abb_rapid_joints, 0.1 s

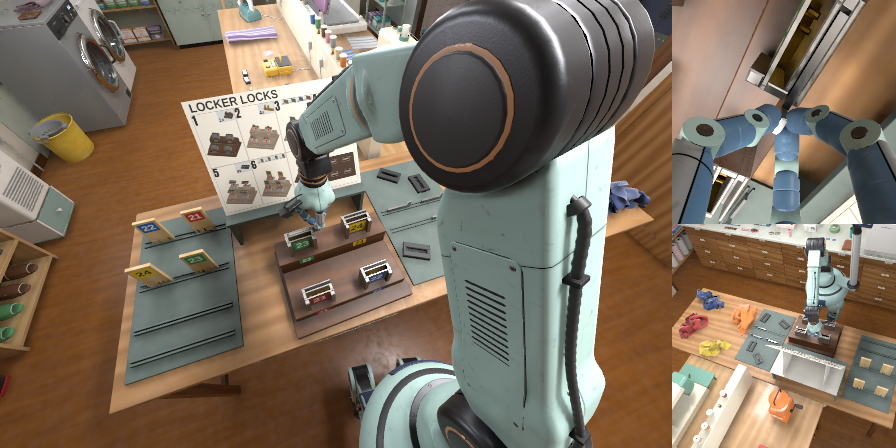R joints -24 23 103 1 50 11, 419 202 170, -6 4 -100, 98 21 -5, 3, tips 0 -11 147, 7 6 146, -6 6 145. Torso joints 280. Base. Camera 42 200 715, 55 -8 -83, -14 -99 0
MoveAbsJ [-23.5,23.0,103.1,0.6,49.5,11.1], vmax, fine, tool0;
g_MoveTo 3.0;
Set_thumb [0.0,-11.0,147.0];
Set_index [7.0,5.9,145.7];
Set_middle [-5.8,5.9,145.1];
Set_torso [280.0];
Set_base [0.0,0.0,0.0];

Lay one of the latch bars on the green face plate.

MoveAbsJ [-23.5,23.0,103.1,0.6,49.4,11.1], vmax, fine, tool0;
g_MoveTo 0.0;
Set_thumb [0.0,-6.3,142.7];
Set_index [6.9,3.6,144.1];
Set_middle [-5.9,3.5,143.5];
Set_base [0.1,0.0,0.0];
